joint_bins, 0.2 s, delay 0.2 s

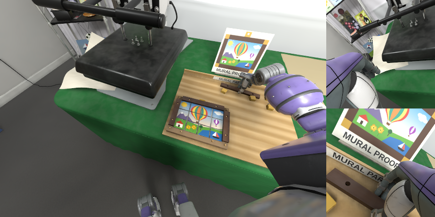R joints 32 56 0 78 33 -57 40, 478 -583 18, 1 0 -100, 74 -68 1, 26, tips 15 25 124, 24 67 125, 6 65 126, -10 40 66. L joints 108 66 -28 138 92 -115 63, 357 239 408, 0 0 -100, -100 0 0, 96, tips 15 12 123, 21 -106 124, 4 -106 125, -13 -107 122. Torso joints 419. Base. Head -16 57. Camera 158 -19 519, 53 -15 -84, -28 -96 0

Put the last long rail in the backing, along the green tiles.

128 129 129 130 129 126 128 20 128 130 127 128 127 128 128 127 128 128 128 127 128 128 128 128 128 128 128 255 128 128 128 128 128 128 128 128 128 128 128 128 128 128 128 128 128 128
